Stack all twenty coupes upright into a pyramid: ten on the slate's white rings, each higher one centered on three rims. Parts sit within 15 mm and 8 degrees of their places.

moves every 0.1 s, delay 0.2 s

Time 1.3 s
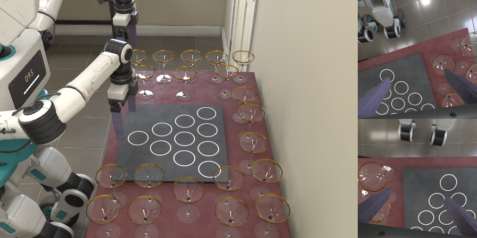C541 R458710487500600500519500598128e421650423 L454695569500600500519500598128e400628621

hold
R500498500 L500498500
R500492500e500492500 L500492500e500492500
R500485500e500484500 L500484500e500484500
R500478500e500479500 L500478500e500479500
R500474500e500477501 L500474500e499477499
R500475500e500477501 L500475500e499477499
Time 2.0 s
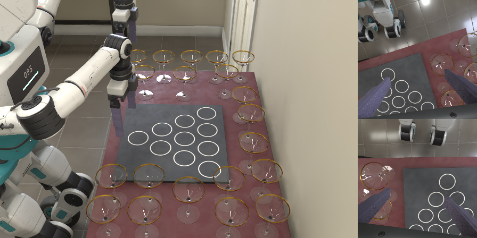C541 R458703487500600500519500598128e421644423 L454688569500600500519500598128e399622621

R500479500e500479500 L500479500e500479500
R500480500e500479500 L500480500e500480500
R500480500e500480500 L500481500e500480500
R500480500e500480500 L500481500e500480500
R500481500e500480500 L500480500e500480500
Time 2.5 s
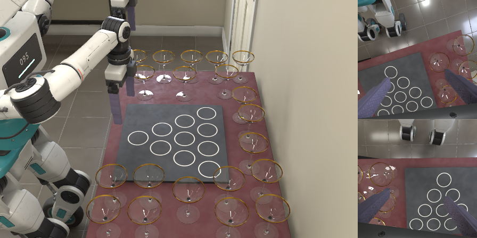C541 R458691487500600500519500598128e421632423 L454676569500600500519500598128e399610621

R500481500e500480500 L500480500e500480500
R500483500e501482499 L500484500e501481501
R500490500e501487499 L500490500e501486502
hold
hold
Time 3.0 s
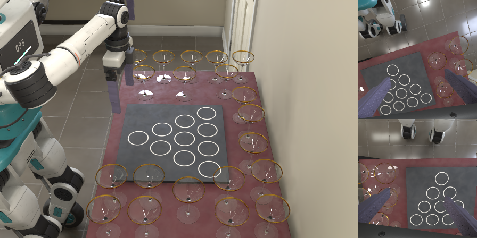C541 R458682487500600500519500598128e421622423 L454667569500600500519500598128e400600621

hold
hold
hold
L500500500 B503500502
B514500509
B530501520
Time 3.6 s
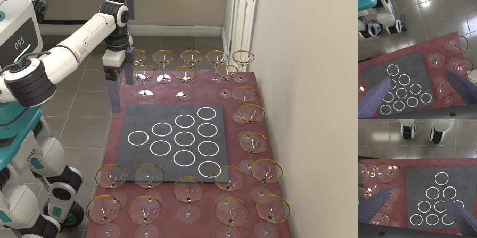C541 R459682488500600500519500598128e421622423 L454667570500600500519500598128e400600621

B544501529
L503502501 B552501534
B554501535
B549502532
B537501525
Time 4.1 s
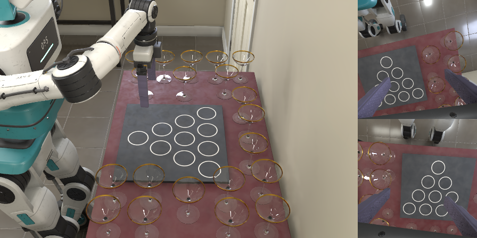C541 R483682496500600500509500600128e453622427 L470667577500600500509500600128e410601622

B522501515
L498498499
hold
hold
hold
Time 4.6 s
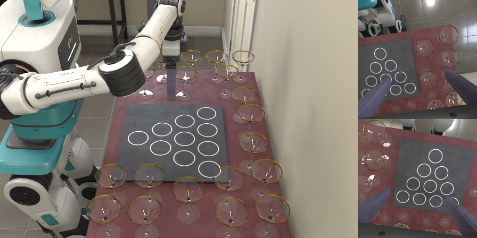C541 R494682501500600500503500600128e468622431 L477667581500600500504500600128e415600624

hold
hold
hold
R501501500502501500460 L498500503500503498460
R504504500504503501460 L497500506500507496460
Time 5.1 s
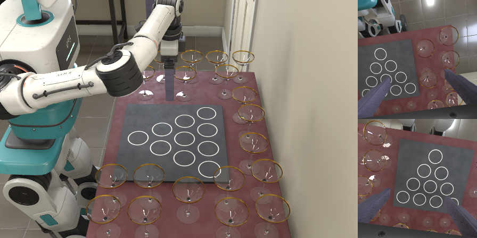C541 R494682501500600500504500600128e467622431 L477667581500600500504500600128e415600624

R506506499508505503460 L495499510500511493460
R509508498511507503500 L494499514500515491460
R511510499514509504500 L495500516500516490460
R513511499515510504500 L497502517501516490460
R514511499516510504460 L500504516502516490475
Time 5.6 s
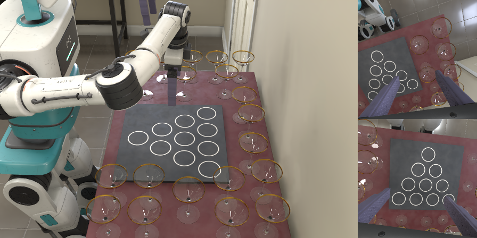C541 R498685500497598517515484598124e467629422 L475666587514599498525499597065e406613633

R514511499516510504460 L503507514503517490500
R513511499516510504460 L506510511503517491500
R513511499516511504460 L509514509503516492500
R513510499516511504460 L511520506503516492500
R512510499515511504472 L513525504503517492500
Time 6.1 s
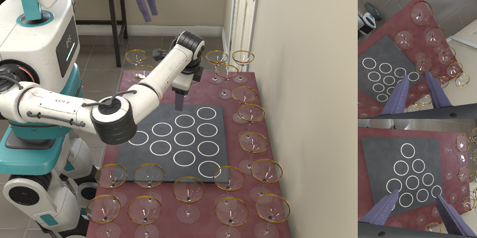C541 R505691500496588546535458584068e464641408 L477671594531595494553488584040e405642640

R511510499515511503500 L514533502504517492500e502553492
R510510499516511502500 L515540501505517493500e493543491
R509508500516511502500 L517544498507516493500e489538491
R510508500515512503500 L520546494508516492500e489533490
R510509500514513503500 L524543485509515491500
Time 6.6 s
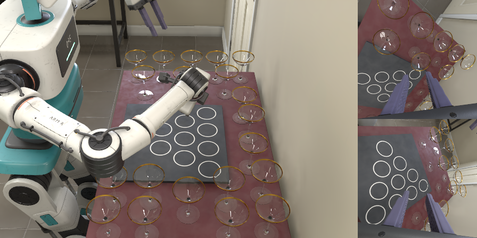C541 R511697499504571570553439559040e457654397 L486690595542590489574473561040e405671636

R510509499514513503500 L527538477509515492500
R509509499514513502500 L525532473511515494500e515492502
R511509498513514502500 L521529473512514495500e523501497
R511509498513514502500 L516523476513513497500e528513491
R511510498513515503500 L512518479514513499500e529520486
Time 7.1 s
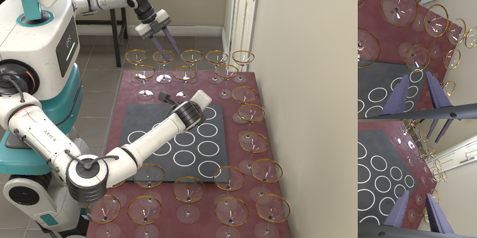C541 R517702498521551583567430526040e448665390 L498711583550586493583454531040e410675634

R511510498512515503500 L511511481515512499500
R511510498511515503500 L511506482515512498500
R511510498512515503500 L512501482515511498500
R511510498512515503500 L512499483515511498500
R510510497512515504500 L513496483515511497500
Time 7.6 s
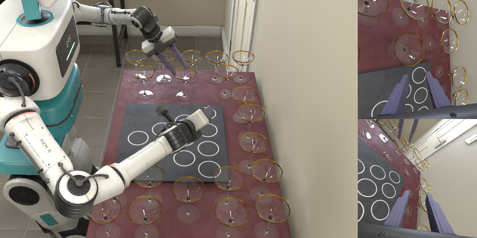C541 R523707497543533584572432490040e441674388 L504716572553585505585447498040e426685625

R509509497512514504500 L513495484515511497500
R508508497512514504500 L513494485515511496500
R509507497512515504500 L513494486515511496500
R509506496512515505500e501507505 L512495487515512496500
R510507495512514506500e500510506 L513496488514512496500
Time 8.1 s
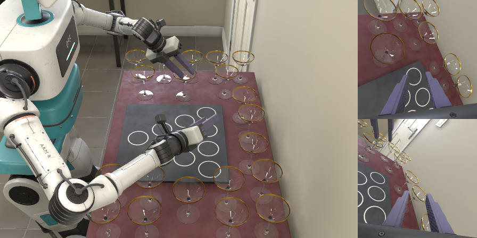C541 R528712496563518575569444455040e439679389 L511714564560578517577447465040e439687615

R511509494511514507500e502508507 L514498489514512496500
R512509494509515508500e505506509 L514500490514512495500
R513511494508515509500e506506510 L513502491514513495500
R512513494508515509500e508505512 L513504493514513496500
R512515493507515509500e508505513 L514506493513513497500e500501500
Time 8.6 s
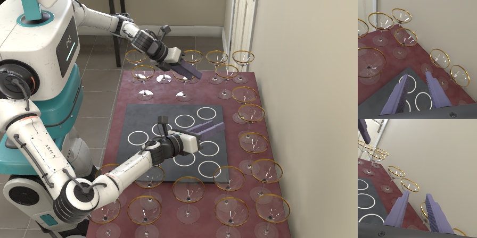C541 R534716493580515558559464428040e441684393 L518713558571566522561455435040e445687611

R512516494506515510500e509506514 L514508493512514497500e496502501
R510516494505515511500 L513509494512514497500
R509516495505516511500 L513510495513514497500
R508517495504516511500 L513510495512515497500
R506519495504515511500 L513510495511515497500
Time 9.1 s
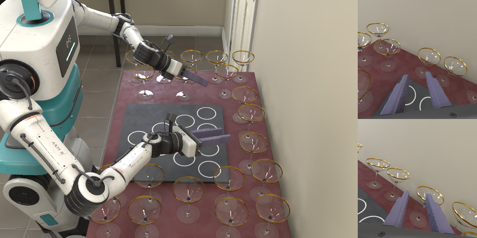C541 R540725489590525536540484410040e446687401 L526717554580557517539472412040e444686612

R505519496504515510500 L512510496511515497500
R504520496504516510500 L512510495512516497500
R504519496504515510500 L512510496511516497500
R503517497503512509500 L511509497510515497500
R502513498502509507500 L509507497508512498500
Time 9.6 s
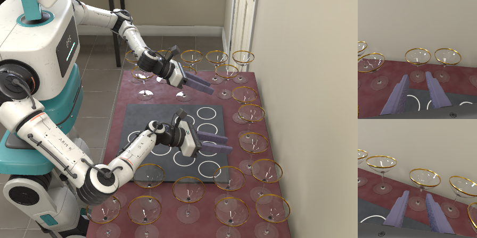C541 R543736487590541512515497401040e449692412 L533723551587549504510491401040e442683616

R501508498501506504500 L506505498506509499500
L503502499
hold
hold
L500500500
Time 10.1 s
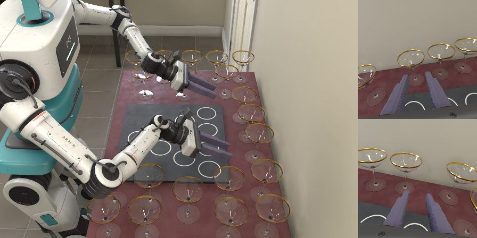C541 R543740486588547505505500400040e450693417 L536725550588547497497500400040e441682618

R501499501
R503496502500498500500
R505491504500496500500
R508483507500493500500
R511477510500490501500
R514473511500488500500
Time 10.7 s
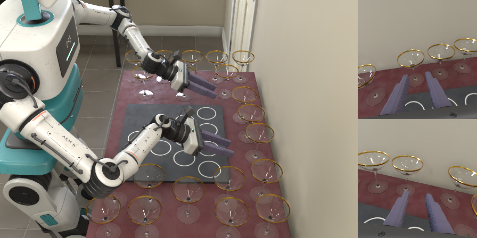C541 R545736488588547510511500401040e452691415 L536725550588547497497500400040e441682618

R514472512501488500500
R512476510500490500500
R509482508500493500500
R504491504500496500500
R501497501
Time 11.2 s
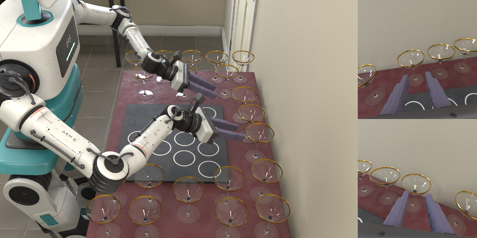C541 R552722493584547526530500405040e457681412 L536725550588547497497500400040e441682618

hold
hold
R500503500 L500502500
R500509500e500508499 L500508500e500508501
R500517500e501516499 L500517500e500517501
R500523500e500522499 L500524500e499523500
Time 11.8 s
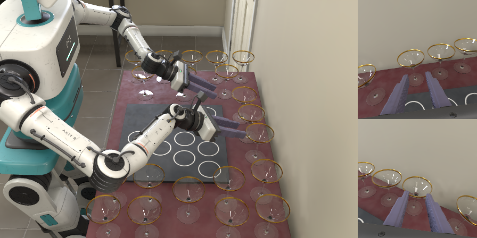C541 R552723493584547527531500405040e457681411 L536727550588547497497500400040e441683618

R501525500e499524500 L500525500e499523499
R500525500e499524501 L500525500e499522500
R500522500e499521500 L500522500e499521500
R500517500e500518499 L500517500e500518501
R500510500e501514498 L500510500e501514502
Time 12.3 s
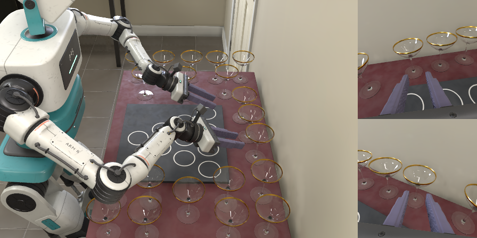C541 R552737493584547527531500405040e457694412 L536740550588547497497500400040e441695617

hold
hold
hold
hold
L500501500
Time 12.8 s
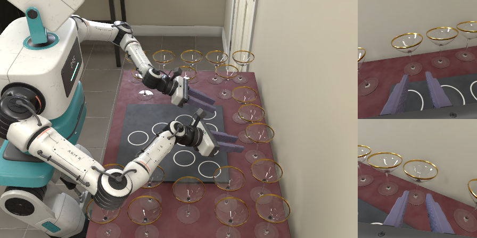C541 R552739493584547527531500405040e457697411 L536742550588547497497500400040e441699618

R507505503500502500500
R519513508500505500500
R531520513500506500500
R540524515500505500500
R540524513
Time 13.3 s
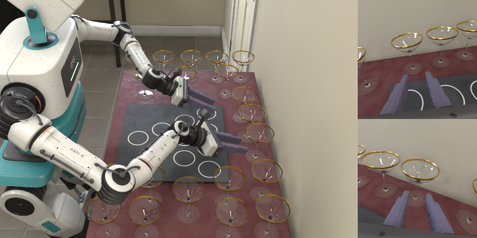C541 R560744496585547523526500403040e460699421 L536743551588547497497500400040e441699618

R535520510500501500500
R526514506
R516508504
R508504502
hold
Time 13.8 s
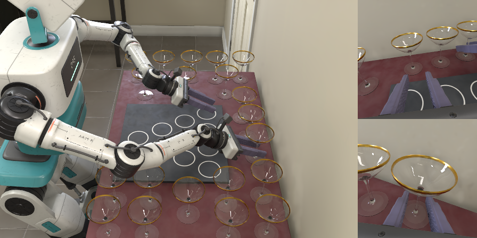C541 R577753501586547520523500403040e463699442 L536743550588547497497500400040e441699618

hold
R500500500500500500460
hold
hold
hold
hold
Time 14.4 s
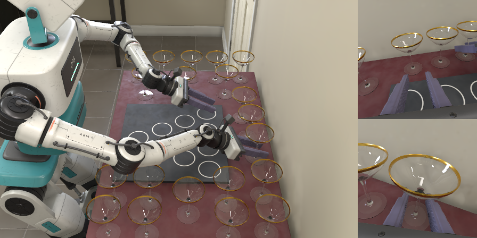C541 R577754501586547520523500403024e463699443 L536743550588547497497500400040e441699618

hold
R500499500
R500494500
R499488499
R496481497500501500500
R491475495
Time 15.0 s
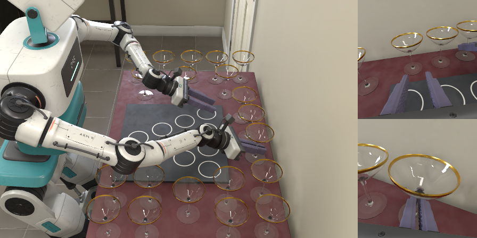C541 R577752501586547520523500403007e464698441 L536743551588547497497500400040e441699618

R482472491500502500500
R473471485500504500500
R464474481500506500500
R458478479500507500500
R455482477500507500500
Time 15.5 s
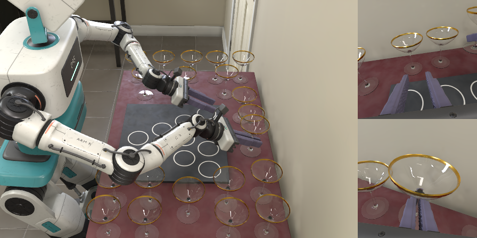C541 R568738496587547516518500402007e463696424 L536743550588547497497500400040e441699618

R455484476500507500500
R454487475500507500500
R454488476500508500500
R458489478500507500500
R463491481500506501500
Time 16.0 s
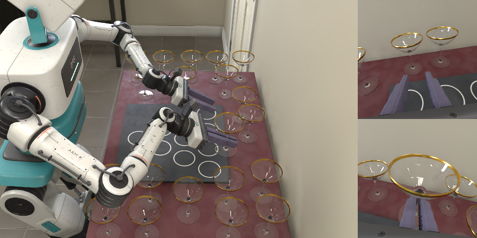C541 R542729484588547506506500400007e456697409 L536743550588547497497500400040e441699618

R471494484500505501500
R479496489499504500500
R489498494
hold
hold
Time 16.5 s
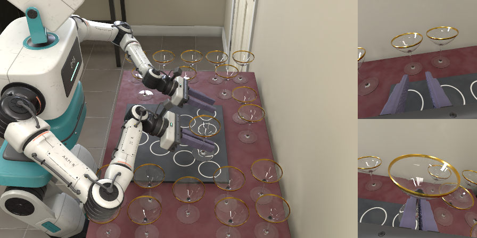C541 R526725476588547498497500400007e452698404 L536743551588547497497500400040e441699618

hold
L500499500
R500495500e501494500 L500495500e500495500
R500487500e501486500 L500487500e499487500
R500479500e500480500 L500479500e499480500
R500475500e501477500 L500475500e500477501
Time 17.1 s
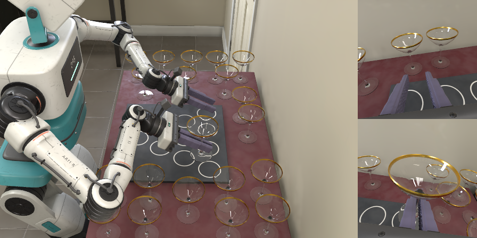C541 R526724476588547497497500400007e452695404 L536741550588547497497500400040e441696618

R500475500e501477500 L500475500e500477501
R500476500e501478500 L500477500e500478501
R500479500e500480500 L500480500e500479500
R500485500e499482500 L500486500e499482499
R500493500e499490500 L500494500e499489499
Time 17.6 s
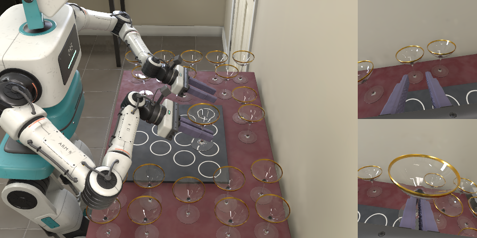C541 R526710476588547497497500400007e453683404 L536728550588547497497500400040e441684618

hold
hold
hold
hold
R500501496 L502501496
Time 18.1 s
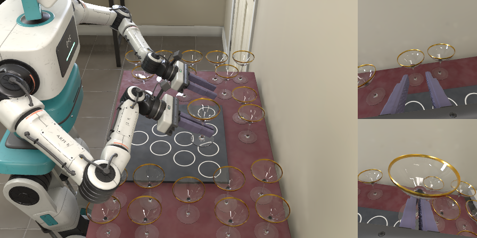C541 R526708476588547497497500400007e452681404 L536725550588547497497500400040e441681618

R499504491 L505505492500500499500
R499508485 L508509485
R500509482 L510513479
R500508482 L514517473
R499507485500501500500 L516520469
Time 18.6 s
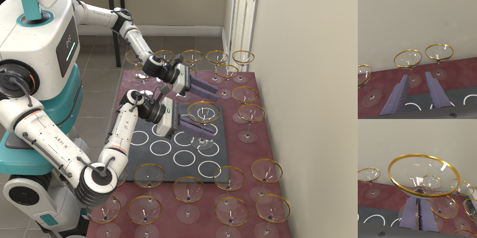C541 R526710471588547497497500400007e448681399 L538728546589546497497500400040e445685612

R499504491 L516519469
R500501497 L514516472
L512511478
L510507485
L505503492
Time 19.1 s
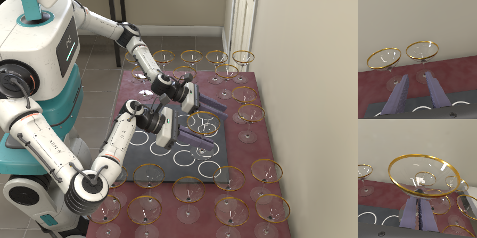C541 R525713466588547497496500400007e446680396 L546738530588546497497500400040e452692596

L501501497
hold
hold
L514508500
L530516500501500501500
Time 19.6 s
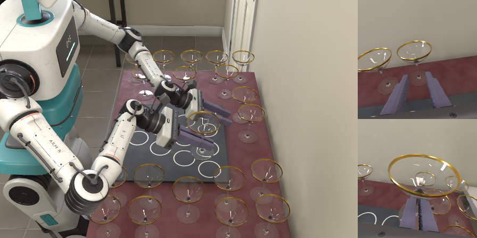C541 R525713466588547496496500400007e446680396 L548739527589546497497500400040e453693593

L540521499
L544523499
L540521499
L533517499
L521511500
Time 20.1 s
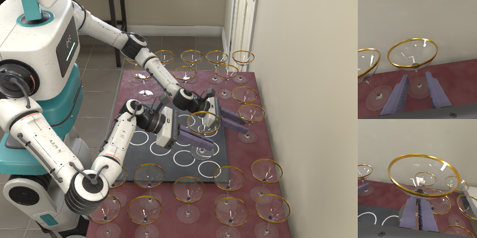C541 R525713466588547496496500400007e446680396 L568750526588547498497501400040e459693578

L511505500
L505502500
hold
hold
L500500500500500500460
